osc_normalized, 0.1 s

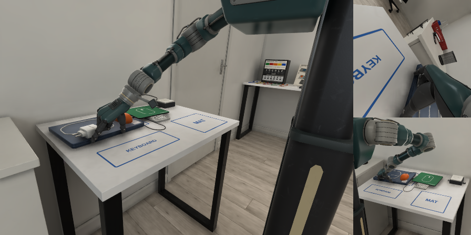R 479 79 765, 33 -3 -94, 10 99 1, 74, tips 11 -14 121, 15 106 123, 6 44 74, -10 40 66, -21 39 60. Base. Camera -39 430 1027, 53 -80 -30, -82 -56 5

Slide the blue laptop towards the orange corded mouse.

[0.046, -0.005, 0.002, 0.007, -0.007, -0.017, -0.23, 0.000, 0.000, 0.000, -0.007, -0.005, 0.003, 0.000, 0.000, 0.000, 0.000, 0.000, 0.000, 0.000, 0.000, 0.000, 0.000, 0.000, 0.000]
